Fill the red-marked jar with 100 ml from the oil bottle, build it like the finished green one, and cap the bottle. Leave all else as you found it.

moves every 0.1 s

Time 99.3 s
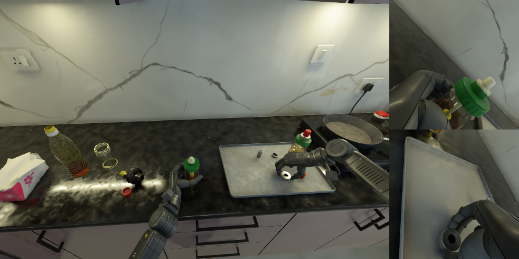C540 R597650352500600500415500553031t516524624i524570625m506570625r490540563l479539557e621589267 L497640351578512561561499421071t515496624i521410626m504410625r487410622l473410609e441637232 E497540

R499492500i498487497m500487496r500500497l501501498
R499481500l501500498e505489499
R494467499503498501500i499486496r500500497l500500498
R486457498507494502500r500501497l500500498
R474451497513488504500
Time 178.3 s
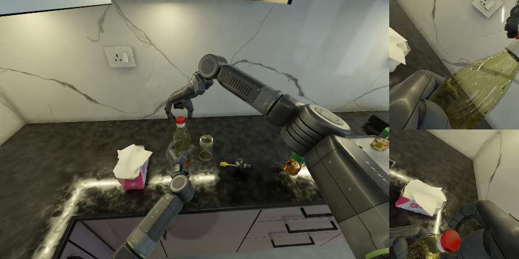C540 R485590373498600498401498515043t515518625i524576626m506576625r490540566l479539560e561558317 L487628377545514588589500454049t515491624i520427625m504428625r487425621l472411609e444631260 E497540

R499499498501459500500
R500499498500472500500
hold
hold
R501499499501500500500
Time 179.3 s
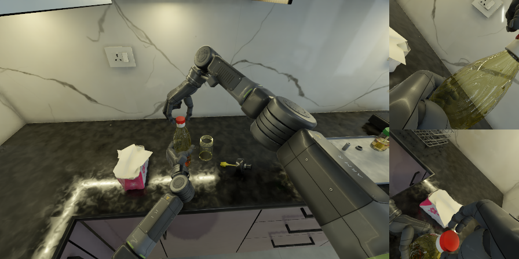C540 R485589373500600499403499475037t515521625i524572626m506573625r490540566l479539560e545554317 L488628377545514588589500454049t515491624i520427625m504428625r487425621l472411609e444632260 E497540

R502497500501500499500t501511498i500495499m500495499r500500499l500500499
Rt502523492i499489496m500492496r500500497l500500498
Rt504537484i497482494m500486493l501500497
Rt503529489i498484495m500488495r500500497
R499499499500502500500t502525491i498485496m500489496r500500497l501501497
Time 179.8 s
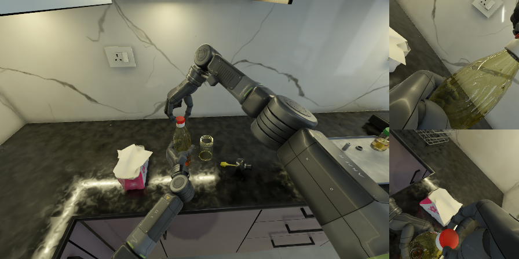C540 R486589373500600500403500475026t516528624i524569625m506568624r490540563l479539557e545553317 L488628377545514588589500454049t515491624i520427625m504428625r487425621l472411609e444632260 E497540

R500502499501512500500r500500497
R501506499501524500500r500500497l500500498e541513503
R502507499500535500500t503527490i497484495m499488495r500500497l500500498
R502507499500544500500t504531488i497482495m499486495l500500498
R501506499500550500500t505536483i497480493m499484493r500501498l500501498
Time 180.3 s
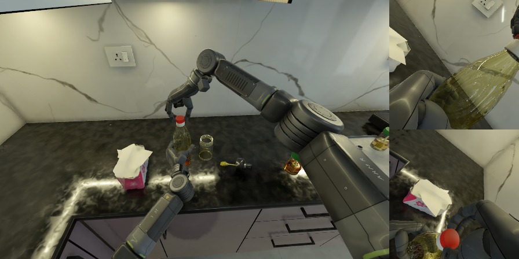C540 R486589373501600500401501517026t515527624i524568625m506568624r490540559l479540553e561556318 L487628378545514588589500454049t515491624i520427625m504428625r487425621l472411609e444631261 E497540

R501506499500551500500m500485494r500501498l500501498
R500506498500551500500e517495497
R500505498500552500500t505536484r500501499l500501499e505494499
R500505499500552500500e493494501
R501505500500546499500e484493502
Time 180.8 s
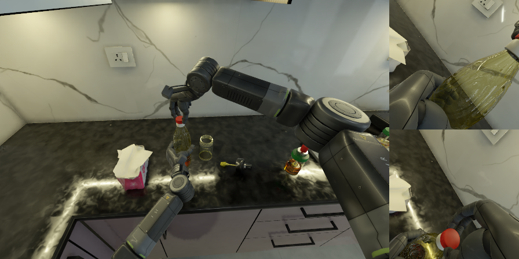C540 R486589373499600500447500585025t514528623i525567625m506567623r491541557l478541551e568553317 L487628378546514588589500454049t515491624i520427625m504428625r487425621l472411609e444631261 E497540

R500505500500538499500t507536484r499501499e481494503
R500505500500528499500
R500505500500521499500
R501505499499518499500t507536484r500502499 Lt497490500i500505500r501503500
R501504499499516499500
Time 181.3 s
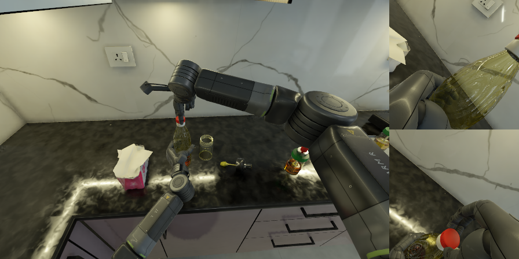C540 R486590373500600501491499600025t514528623i526568625m506567623r490542556l478541551e561551318 L488628378546514588589500454049t515491624i520427625m504428625r487425621l472411609e444631261 E497540

R501504499499516499500
R500504500500516499500
R500504500500516499500
R500504499499516499500t510536484m499485495e485494500
R501504499499516499500e487492499
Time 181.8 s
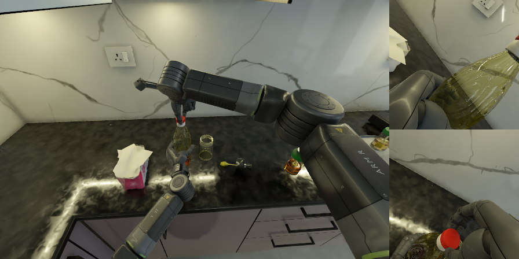C540 R486590373500600500516500599025t511528623i526567624m506568624r490543556l478541551e555550318 L488628378546514588589500454049t514492624i521427625m504428625r488425622l472411609e444631261 E497540

R501504499499516499500
R500504499500516500500t512535485i495481494
R500504499500516500500 Lt499490500r500504499
R501504500499517499500
R501504500499517499500t514534485m500485494
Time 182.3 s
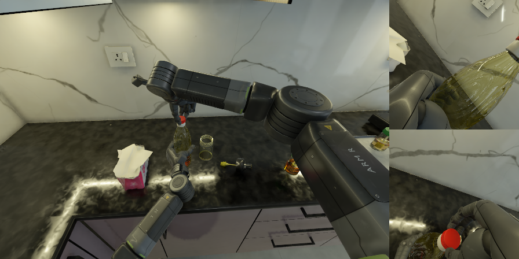C540 R486590373500600501540500591025t510528623i524568625m505568624r490543556l478541551e548548318 L488628378546514588589500454049t514492624i521427625m504428625r488425622l472411609e444631261 E497540

R501504500499517499500
R501504499500517500500
R501504499499517500500 Lt501490500
R501504499499517500500t516534485m500486495
R501504499499517499500e480496496
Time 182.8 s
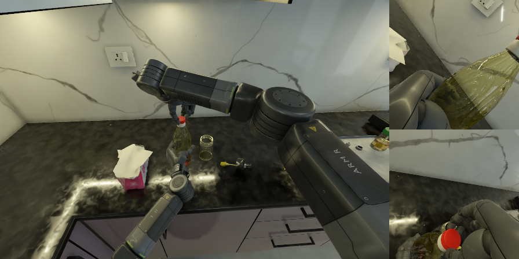C540 R486590373500600500562500578025t509528623i524567625m506568624r490543556l478541551e541548317 L488628378546514588588500453048t513491624i521427625m504428625r488426622l472411609e444631261 E497540

R501504499500516499500t518534486i497482494e482496496
R501503499500511499500e487498497
R502504499499506500500t519533486i496483494m499487495
hold
Rt520533486 Lt503490500
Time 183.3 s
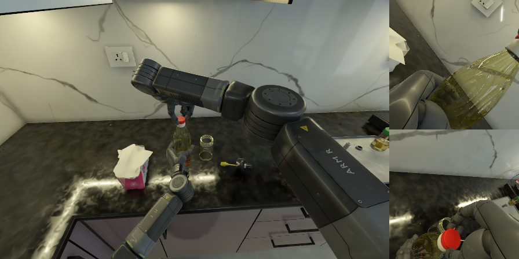C540 R486590372500600500572500570025t510527623i524567624m506568624r490543556l478541551e536547316 L488628378546514587588500453048t513491624i521427625m504429625r488426622l472411609e444631261 E497540

hold
R502503500t511518495i498491498m500493498 Lt501495500i500502499m500502499r500502500
R502502500t498500500i501500500m500499500 Lt499500500i500500501m500499500r500499500l499500500
R502500499t496500499i500501500m500501500 L499499498t500501500i500499500l500499500
R502499498t497500499i500502500m500502500 Lt500502500i500498500m500498500r500498500l500498499
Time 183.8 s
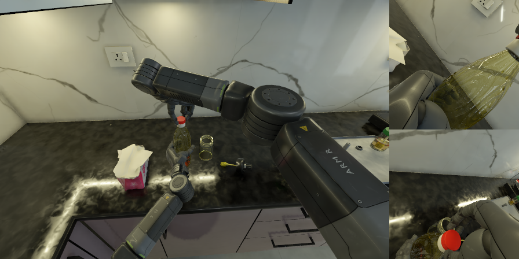C540 R486590373500600500572500569029t510524624i524567624m506568624r490543556l478541551e536547315 L488628378546514588589500454051t513493624i521426626m504428625r488425622l472412610e444631261 E497540

R502491498t499500499i500503500m500503500 Lt500501500i500498499m500498500r500498500l500496499
R502479499t500499500i500503500m500503500 L500498498t500501500i500497500m500497500r500497500l500496499
R511470497503497498500t502491501i500510501m500509501r500498504l500499502e513476499 L500498497t500507500i500487500m500488500r500488500l500493497
R527472491507491495500t504485501i500515501m500514501l501498505e538473502 L500498497t501513500i500479500m500481500r500484500l500490495
R546481486511486493500t504482501i500519501m500518501r500498507l500499504e564478503 Lt502519498i500477499m500478500r500480500l500489495
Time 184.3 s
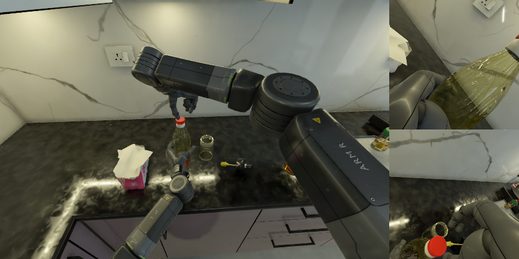C540 R491581371503600504569495572046t511517624i524577625m506578625r490542558l478540553e542539315 L487628377545514588589500454071t514501624i521413626m504416626r488414622l473406607e445632260 E497540

R557491483513482491500r500500504l500499502e576488500 Lt501512499i500485500m500479500r500484499
R561497482514481491500t502493500i499506500m500506500r500500504l500500502e578492494 L500498496i500492500m500485500r500486499
R556500481513481491500t501498500r500500502e571494488 L495495488i500495499l499496498
R547500483511484492500r500500502e561496485 L488491477m500497499r500495500
R536500486509487493500r500500502l500500502e547498485 L481487465
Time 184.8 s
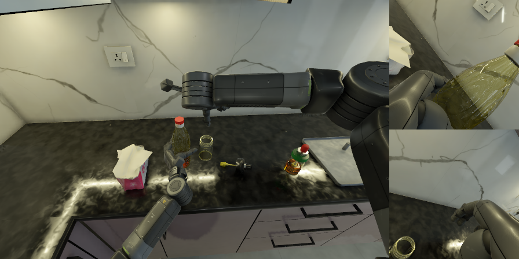C540 R517579365512595528543469585071t515504624i523590626m506590625r490541564l478540557e576535312 L485627373545514588589500454096t515513623i521397625m504394626r488394621l472396602e441633256 E497540

R524499490506491495500 L477483456499499501500
R512499495503495497500r500499501 L475477450497498502500e476507465
Rr500499501l501500501 L475469452494497503500e476502474
L479465459491496504500e477498494
L484467468489495505500e480495511
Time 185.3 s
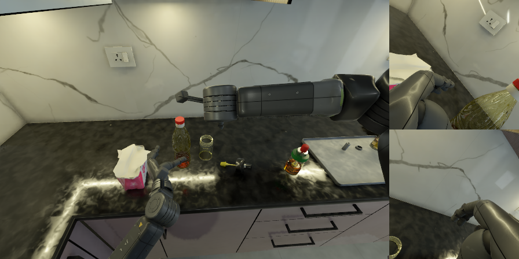C540 R524579363514593535535462586071t515504624i523590626m506590625r490540566l479540559e586535309 L474615352541522588591500458096t515513623i521396625m504394625r488393621l472395602e430635244 E497540

R499500499 L490473477489496505500e487494519
L493480484492497504500e496496515
L497489492496498502500e501498507
hold
hold
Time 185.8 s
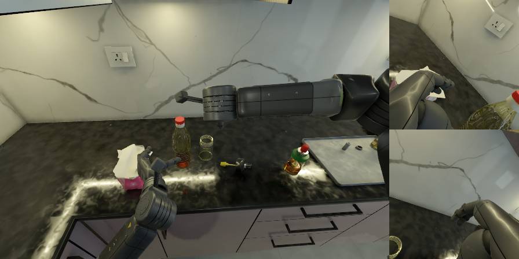C540 R524579363514593535535463586071t515504624i523590626m506590625r490540566l479540559e585535309 L471608345536534587592500462096t515513623i521396625m504394625r488393621l472395602e427634249 E497540

hold
hold
hold
L499499499
L499498500
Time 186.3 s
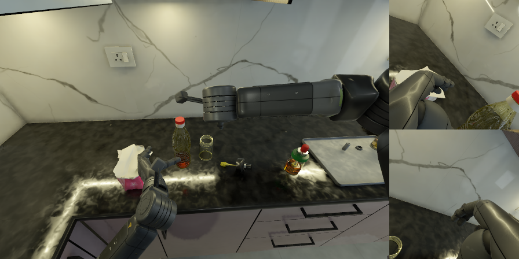C540 R524579363514593535535463586071t515504624i523590626m506590625r490540566l479540559e585535309 L471608345536534587593500462096t515513623i521396625m504394625r488393621l472395602e428634249 E497540

hold
hold
hold
hold
hold
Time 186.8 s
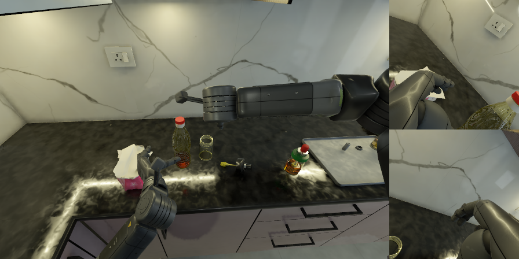C540 R524579363514593535535463586071t515504624i523590626m506590625r490540566l479540559e585535309 L470608345536534587593500462096t515513623i521396625m504394625r488393621l472395602e428634249 E497540

hold
hold
hold
hold
hold
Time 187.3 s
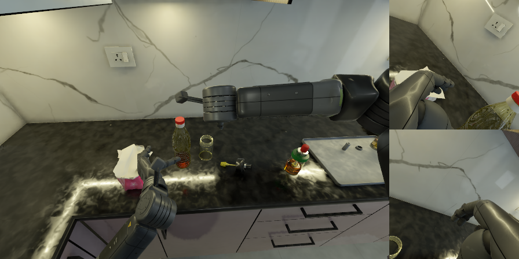C540 R524579363514593535535463586071t515504624i523590626m506590625r490540566l479540559e585535309 L470608345536534587593500462096t515513623i521396625m504394625r488393621l472395602e428634249 E497540

hold
hold
hold
hold
hold
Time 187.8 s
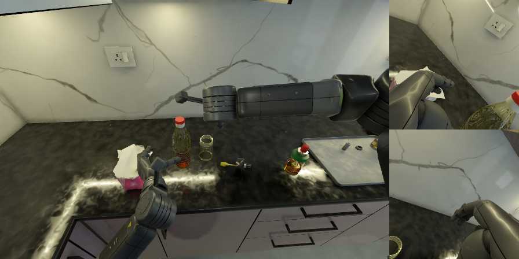C540 R524579363514593535535463586071t515504624i523590626m506590625r490540566l479540559e585535309 L470608345536534587593500462096t515513623i521396625m504394625r488393621l472395602e428634249 E497540

hold
hold
hold
hold
hold
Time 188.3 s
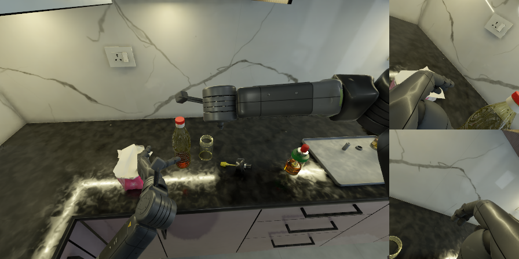C540 R524579363514593535535463586071t515504624i523590626m506590625r490540566l479540559e585535309 L470608345536534587593500462096t515513623i521396625m504394625r488393621l472395602e428634249 E497540

hold
hold
hold
hold
hold
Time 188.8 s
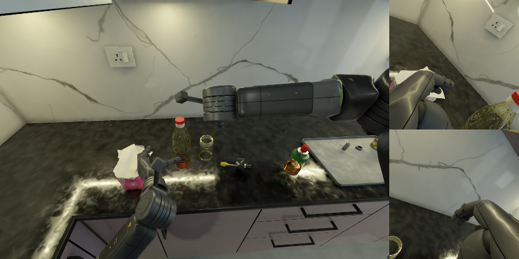C540 R524579363514593535535463586071t515504624i523590626m506590625r490540566l479540559e585535309 L470608345536534587593500462096t515513623i521396625m504394625r488393621l472395602e428634249 E497540

hold
hold
hold
hold
hold
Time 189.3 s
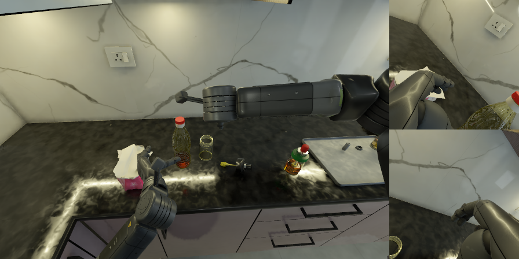C540 R524579363514593535535463586071t515504624i523590626m506590625r490540566l479540559e585535309 L470608345536534587593500462096t515513623i521396625m504394625r488393621l472395602e428634249 E497540

hold
hold
hold
hold
hold
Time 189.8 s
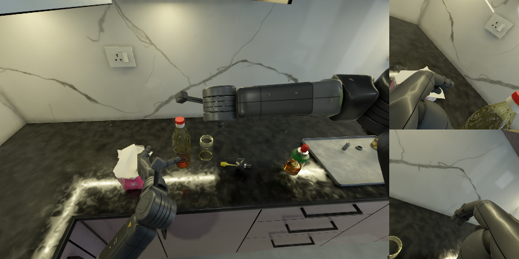C540 R524579363514593535535463586071t515504624i523590626m506590625r490540566l479540559e585535309 L470608345536534587593500462096t515513623i521396625m504394625r488393621l472395602e428634249 E497540

hold
hold
hold
hold
hold
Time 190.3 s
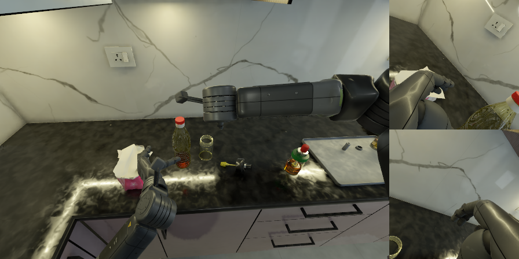C540 R524579363514593535535463586071t515504624i523590626m506590625r490540566l479540559e585535309 L470608345536534587593500462096t515513623i521396625m504394625r488393621l472395602e428634249 E497540

hold
hold
hold
hold
hold
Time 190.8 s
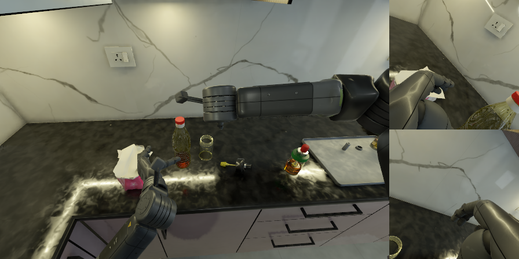C540 R524579363514593535535463586071t515504624i523590626m506590625r490540566l479540559e585535309 L470608345536534587593500462096t515513623i521396625m504394625r488393621l472395602e428634249 E497540

hold
hold
hold
hold
hold
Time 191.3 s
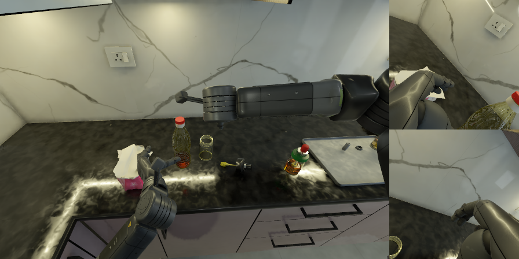C540 R524579363514593535535463586071t515504624i523590626m506590625r490540566l479540559e585535309 L470608345536534587593500462096t515513623i521396625m504394625r488393621l472395602e428634249 E497540

hold
hold
hold
hold
hold
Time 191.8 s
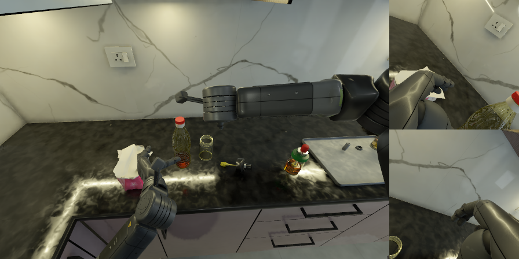C540 R524579363514593535535463586071t515504624i523590626m506590625r490540566l479540559e585535309 L470608345536534587593500462096t515513623i521396625m504394625r488393621l472395602e428634249 E497540

hold
hold
hold
hold
hold
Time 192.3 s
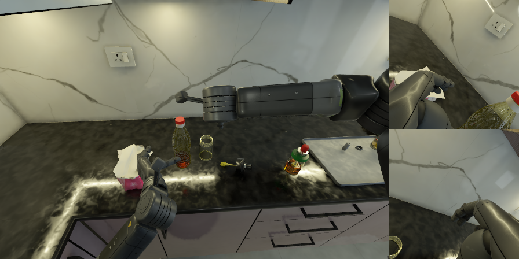C540 R524579363514593535535463586071t515504624i523590626m506590625r490540566l479540559e585535309 L470608345536534587593500462096t515513623i521396625m504394625r488393621l472395602e428634249 E497540

done
